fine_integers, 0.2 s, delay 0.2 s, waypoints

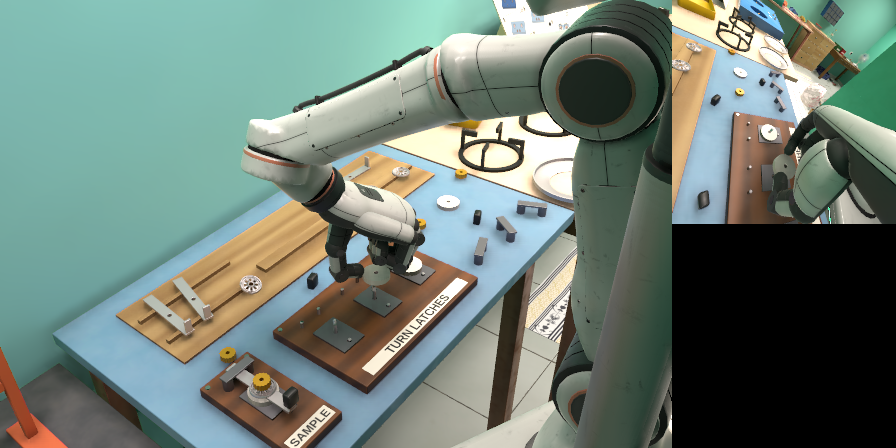R 440 100 63, 0 -1 -100, -14 -99 1, 19, tips 24 38 155, 24 94 156, 9 64 89, -15 61 80, -31 59 72. Base. Camera -288 490 736, 75 -34 -57, -44 -90 -4
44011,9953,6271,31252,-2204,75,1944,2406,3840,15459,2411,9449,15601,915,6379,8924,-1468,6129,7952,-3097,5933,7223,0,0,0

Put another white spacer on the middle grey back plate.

43744,10629,5572,31357,-2150,-32,395,2478,4604,15207,2518,8748,15355,917,6382,8916,-1464,6113,7951,-3007,5904,7279,3,-37,1
